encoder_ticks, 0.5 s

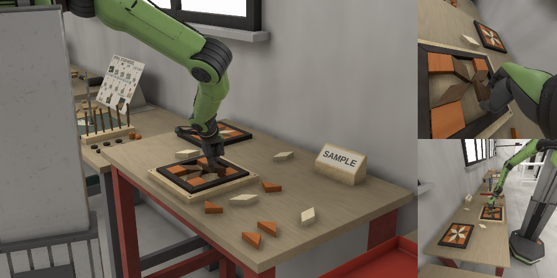R joints -42 53 90 -25 68, 240 -513 59, -6 -10 -99, 90 -43 -1, 18, tips 15 24 124, 15 70 125, 7 45 62, -11 43 55. Torso joints 939. Base. Camera -1173 -160 683, 91 -22 -34, -25 -97 -4
1565,2648,3074,1761,2817,18,15,24,124,15,70,125,7,45,62,-11,43,55,939,0,0,2048

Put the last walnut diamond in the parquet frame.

1582,2626,3059,1762,2790,3,16,40,120,17,54,121,7,45,62,-11,43,55,939,0,0,2048
